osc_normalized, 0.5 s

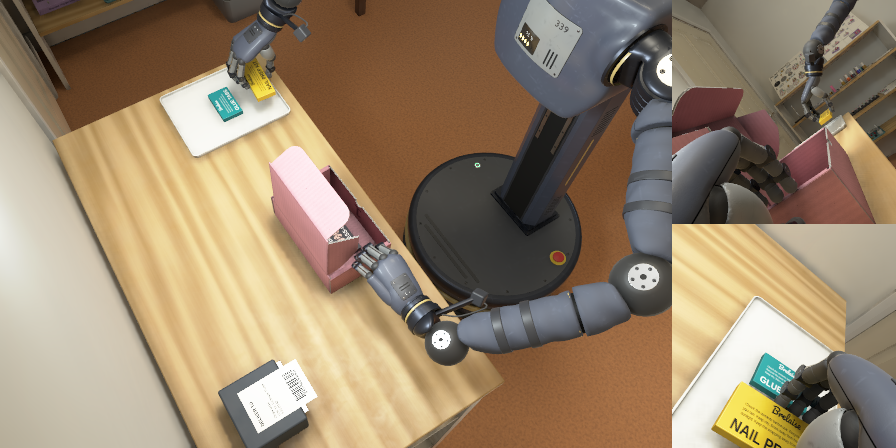R 539 -399 843, 0 0 -100, 100 -6 0, 41, tips 15 17 124, 21 73 126, 4 73 125, -13 74 122, -27 70 110. L 561 133 852, 5 -68 -73, -4 73 -69, 20, tips 15 -29 124, 21 -65 125, 4 -65 125, -12 -65 122, -27 -67 110. Base. Camera 865 504 1891, -24 -41 -88, -85 52 -1

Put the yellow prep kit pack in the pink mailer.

[-0.225, 0.714, 0.299, -0.001, -0.076, 0.050, 0.46, 0.000, 0.000, 0.000, 0.000, 0.000, 0.000, 0.000, 0.000, 0.000, 0.000, 0.000, 0.000, 0.000, 0.000, 0.000, 0.000, 0.000, 0.000, 0.000, 0.000, 0.000, 0.89, 0.000, 0.000, 0.000, 0.000, 0.000, 0.000, 0.000, 0.000, 0.000, 0.000, 0.000, 0.000, 0.000, 0.000, 0.000, 0.000, 0.000, 0.000]
